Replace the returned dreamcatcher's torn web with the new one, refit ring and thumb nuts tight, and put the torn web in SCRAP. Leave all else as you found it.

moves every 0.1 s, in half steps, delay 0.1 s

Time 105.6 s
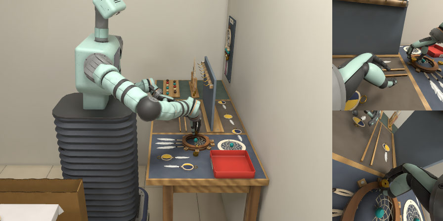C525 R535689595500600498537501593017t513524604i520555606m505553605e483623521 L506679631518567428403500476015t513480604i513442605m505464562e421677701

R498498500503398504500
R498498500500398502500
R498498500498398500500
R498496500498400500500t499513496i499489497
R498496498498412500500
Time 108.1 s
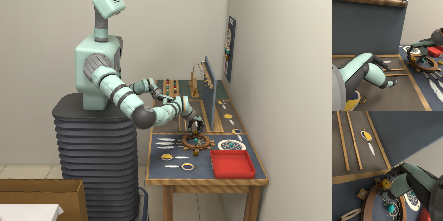C525 R534689595499600500588501547029t512519604i520561606m505561605e477634521 L506679631518567428403500476015t513480604i513442605m505464562e421677701

R500496502498614498500
R498496500498614498500
R496498501498610498500
R496498503498596500500
R496498503496578501500e464566630
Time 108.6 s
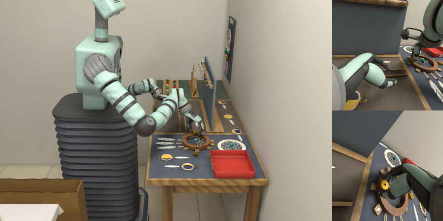C525 R535689595500600502588501452029t512519604i520561606m505561605e476654544 L506679631518567428403500476015t513480604i513442605m505464562e421677701

R496500501496544501500
hold
R496500499
hold
hold
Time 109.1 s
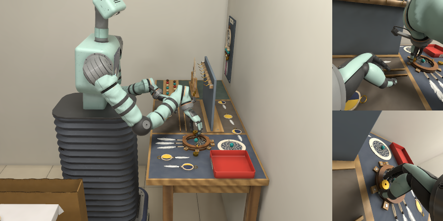C525 R535689595500600500557500418029t512518604i520561606m505561605e471663562 L506679631518567428403500476015t513480604i513442605m505464562e421677701

Ri500499500m500499500
Rt500504501i500494500m500495500
hold
Rt500504500i500494500m500495500
Rt500506500i500494500m500495500
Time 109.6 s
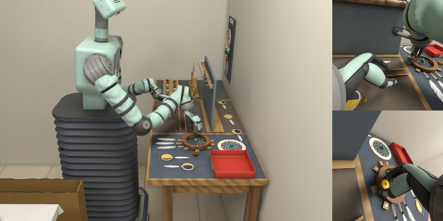C525 R535689595500600500557500418022t512521605i520556606m505556605e471663562 L506679631518567428403500476015t513480604i513442605m505464562e421677701

Rt500501500i500499500m500495500
Ri500498500m500499500
Rt501508497i499495498m500497498
Rt501514496i499492498m500495498
Rm500495498
Rm500495498
R498496500500482500500i499493498e502494477
R498494500500452500500
R500494498500426500500
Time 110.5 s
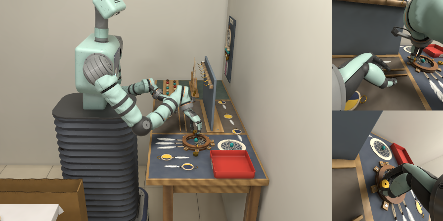C525 R535689595500600500561500421018t513523604i521554606m505553605e471663560 L506679631518567428403500476015t513480604i513442605m505464562e421677701

R498496498500408502500t501513497i498492498m500494498
R498496498500400502500t502515496
R498496500502398502500t502516495i498491497m500493497
R498496500502398502500t502517495i499490497
R498496500502398500500t501517495
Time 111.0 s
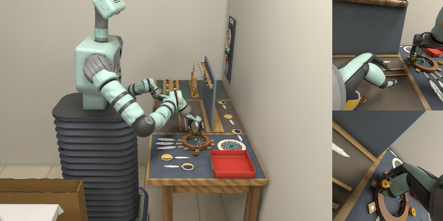C525 R535689595500600499600500494017t513523605i520554606m505553605e476646531 L506679631518567428403500476015t513480604i513442605m505464562e421677701

R498496500500396500500
R498496500500398502500
R500496498500398502500
R500496498500400502500
R502496498502400502500
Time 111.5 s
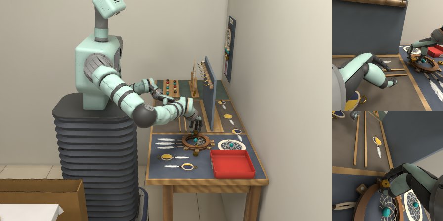C525 R534689595500600498560501580017t512524604i521554606m506554605e479628520 L506679631518567428403500476015t513480604i513442605m505464562e421677701

R500496500502398502500
R498496500502398502500
R498496500500398502500
R498496500500398500500
R498496500500398500500t503514495i497489496m499491496
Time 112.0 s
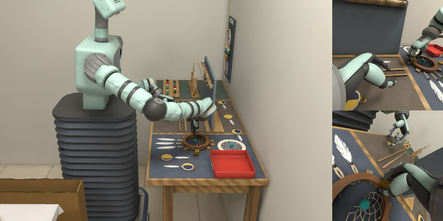C525 R535689595500600500468500595017t512525604i521554606m506555605e488628532 L506679631518567428403500476015t513480604i513442605m505464562e421677701

R498496500498406500500
R498496500498420498500
R498496498498446498500
R498496498498478500500m500493498
hold
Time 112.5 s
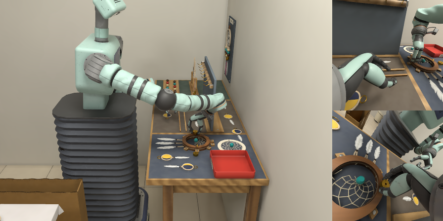C525 R535689595500600500410500544017t513524604i520554606m505553604e497627552 L506679631518567428403500476015t513480604i513442605m505464562e421677701

hold
Rt501511497i499493498m500495498
R498498498500508498500t500503499i500498499m500499499
R498498498500536498500t500499500i500501500m500501500
R498496498500568500500t500499500i500501500m500501500
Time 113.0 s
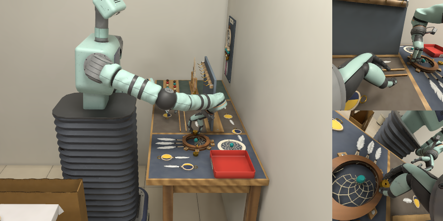C525 R535689595500600500411500545018t513523604i520554606m505554605e497627552 L506679631518567428403500476015t513480604i513442605m505464562e421677701

R498496498500592500500t501498500i500502500m500502500
R497498496500608500500t501498500i500503500m500502500e455506406
R498498498502614500500t501496500i499506500m500504500
R498496498502614498500t500497500m500504500
R498496500502610498500i500503500
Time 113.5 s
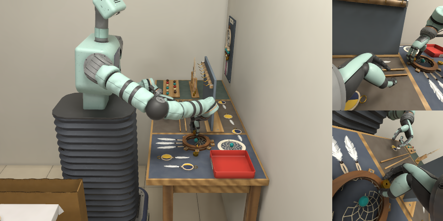C525 R535689595500600498477501597025t513520604i520558606m505558605e488628531 L506679631518567428403500476015t513480604i513442605m505464562e421677701

R498496502504606497500m501502499
R494496503504602499500m501500500e468510471
R494496503502598500500
R496496503502602498500e473560509
R499496504501608496500
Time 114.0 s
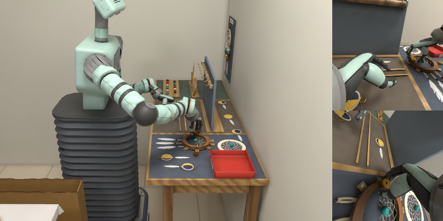C525 R534689595498600499569502572030t513518604i520561606m506561605e478629519 L506679631518567428403500476015t513480604i513442605m505464562e421677701

R500496502502614498500
R500496502500616498500
R498496502498614498500
R498496502498614498500
R496496503498606498500
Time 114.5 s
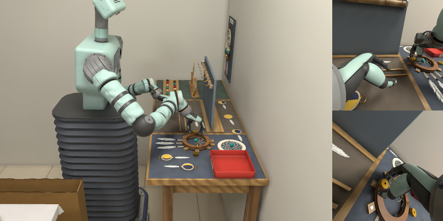C525 R535689595499600501597501474030t513518604i520561606m506561605e476649535 L506679631518567428403500476015t513480604i513442605m505464562e421677701

R497496505498590498500
R494498503498564500500e467548613
R494500501496530501500
hold
hold
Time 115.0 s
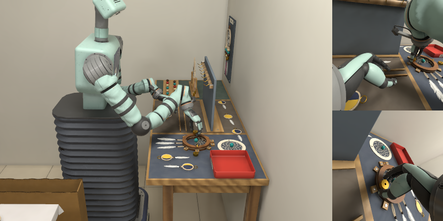C525 R535689595500600501558501418030t513518604i520561606m506561605e470663563 L506679631518567428403500476015t513480604i513442605m505464562e421677701

hold
Rt500504500i500494500m500495500
hold
Rt500504500i500494500m500495500
Rt500504500i500493500m500494500
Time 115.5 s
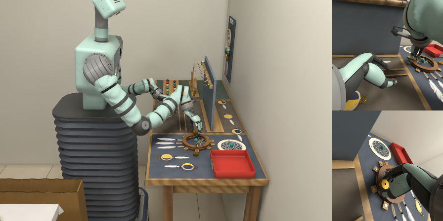C525 R535689595500600499557499418024t513520604i520557606m506557605e470664563 L506679631518567428403500476015t513480604i513442605m505464562e421677701

R498498498i500498500m500495500
Rt499500500i499497499m500499499
Rt500507498i499496498m499498498
Rt501513496i499492497m499495497
Rt502517495i499491497m499493497
Rm500494498
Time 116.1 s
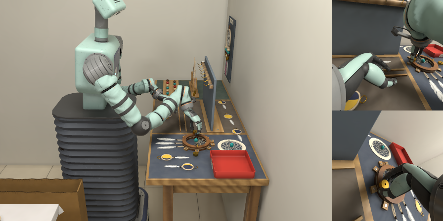C525 R535689595500600500557499418018t513523604i521554605m505553605e470664563 L506679631518567428403500476015t513480604i513442605m505464562e421677701

R498496500500484500500m500494498e501498482
R500496500500454500500
R500496498500428500500t501515496e522462393
R498496498502410502500
R498496498502400502500
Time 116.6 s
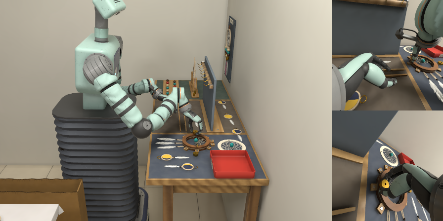C525 R535689595500600499585499447017t513523604i521553605m505553605e472660550 L506679631518567428403500476015t513480604i513442605m505464562e421677701

R498496498500398502500
R498496500500398500500
R498496500502398500500
R498498500502396502500
R498498498500396502500
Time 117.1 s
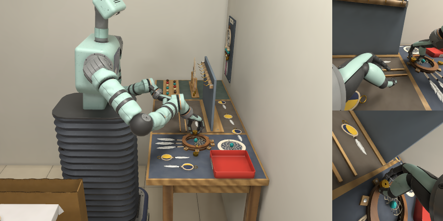C525 R535689595500600499595500531017t513523604i521553605m505553605e474641524 L506679631518567428403500476015t513480604i513442605m505464562e421677701

R498498498500398502500
R500498498500400502500
R500496498502400500500i498490497
R500496498502398500500
R500498498500396502500
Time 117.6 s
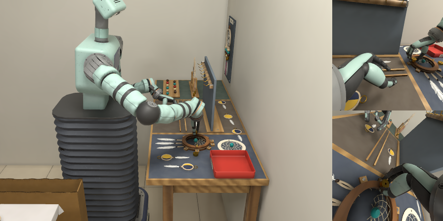C525 R535689595500600499528501596017t513524604i521554605m505554605e481628522 L506679631518567428403500476015t513480604i513442605m505464562e421677701

R498498500500398502500
R498498500500398502500
R498498498500398500500
R498496498500406500500
R498496498498418500500
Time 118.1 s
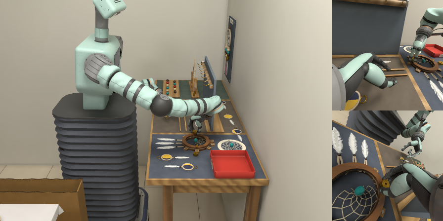C525 R535689595500600501429499571017t512524604i521554605m505554605e493629541 L506679631518567428403500476015t513480604i513442605m505464562e421677701

R498498498498442498500
R498498498498474498500
hold
hold
R498498498500504500500t502511497i498492498m500494498
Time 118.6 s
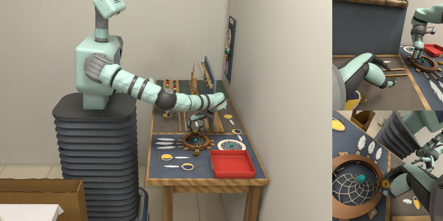C525 R535689595500600500409500542017t512524604i521554605m505554605e497627553 L506679631518567428403500476015t513480604i513442605m505464562e421677701

R498498498500510500500t501504499i499497499m500498499
R498498498500538500500t500499500i500501500m500501500
R498498498500568500500t500499500i500501500
R498498498500592498500t501498500i500502500m500502500e465508419
R498498498500608498500t501498500i500503500m500502500
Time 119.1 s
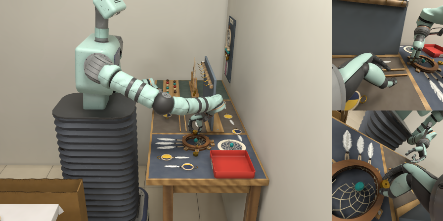C525 R535689595500600500430500572021t511522604i521555605m505556605e495629546 L506679631518567428403500476015t513480604i513442605m505464562e421677701

R500496498502614500500t501496500i500505500m500504500
R500496498502614500500t500497500i500504500m500504500
R498496500502612500500t500498500i500502500
R496496503502610498500i500501500
R494496503502606498500m500500499e466514469
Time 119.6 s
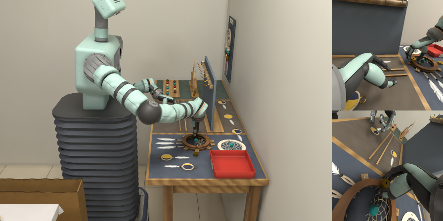C525 R535689594499600498529502596029t512519604i521560606m505561605e482628523 L506679631518567428403500476015t513480604i513442605m505464562e421677701

R495496505504602499500m500499500
R499494504504606497500e472562513
R500494502501612496500i499500500
R498496502500614498500
R499496504500614498500
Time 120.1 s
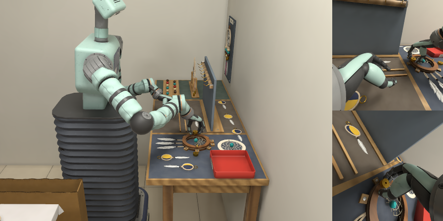C525 R534689595499600500597501524029t512519604i520560606m505560605e475639523 L506679631518567428403500476015t513480604i513442605m505464562e421677701

R500494502498614498500
R498496502498614498500
R496498503498602498500
R496496503498588498500e470562639
R494498501496558501500
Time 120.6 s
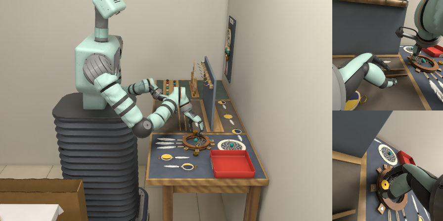C525 R535689595500600501571501429029t512519604i520560606m505560605e473659551 L506679631518567428403500476015t513480604i513442605m505464562e421677701

hold
R496500501498504500500
hold
Ri500498500m500499500
R498496500t500504500i500494500m500495500
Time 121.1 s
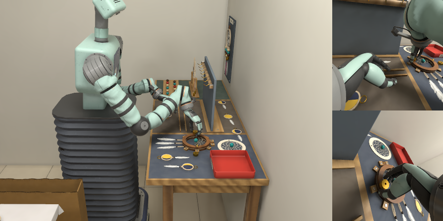C525 R535689595500600500557500418029t512519604i520560606m505560605e469664565 L506679631518567428403500476015t513480604i513442605m505464562e421677701

hold
Rt500504500i500494500m500495500
Rt500504501i500494500m500495500
Rt500499501i500499500m500495500
Rt500501500i500497500m500499500
Rt501508497i499495498m500497498
Rt502514496i499492498m500496498
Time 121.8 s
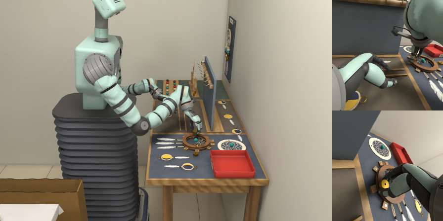C525 R535689595500600500557500418020t512521605i520555606m505553606e469664565 L506679631518567428403500476015t513480604i513442605m505464562e421677701

Rm500495498
Ri499492498m500495498
R500496500500476500500
R500496500500442500500
R498496498502414500500t502513496i498491497m500495498
R498496498502396502500t502515496m500494498
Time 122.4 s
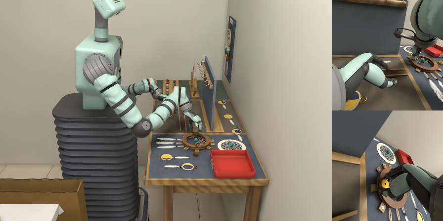C525 R535689595500600499578499438018t512523604i521554606m505553605e471661555 L506679631518567428403500476015t513480604i513442605m505464562e421677701

R498496500500388502500t502516495i498489496m500493497
R498496500500384502500
R496496501502382502500t501517495m500494498
R496496501502384502500
R496496501502386502500
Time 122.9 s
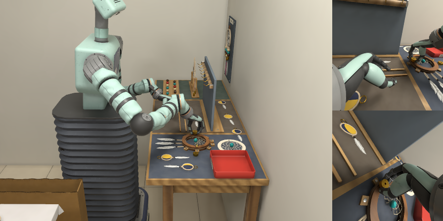C525 R535689595499600499596501529017t513523604i521554606m505552605e475641524 L506679631518567428403500476015t513480604i513442605m505464562e421677701

R496496501502390500500
R498496498502392500500
R500496498500392500500t503515496m499492497
R498496498500390502500
R498496498500388502500
